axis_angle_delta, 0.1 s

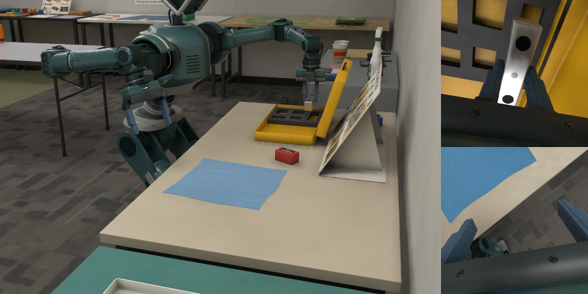R 259 -514 158, 37 -9 -93, -28 -96 -1, 110. L 503 195 97, 2 1 -100, 98 18 2, 29. Base. Camera 1086 -1640 598, -44 83 -35, 88 47 -1

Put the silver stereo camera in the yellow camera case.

right position: 0.0 0.0 0.0
left position: 0.6 1.7 -0.8; rotation: 0.36 -0.93 0.00 4.1; gripper: 0.0
base: 0.0 0.0 0.0
